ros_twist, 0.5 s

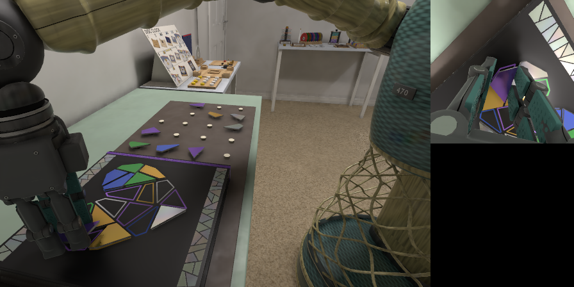R 907 240 859, 0 1 -100, 22 -98 -1, 28. Camera 743 477 1110, -13 -86 -50, -99 15 0

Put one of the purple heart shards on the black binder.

twist: {linear: {x: -0.001, y: -0.004, z: -0.020}, angular: {x: 0.00, y: 0.00, z: 0.00}}
gripper: {position: 0.024}
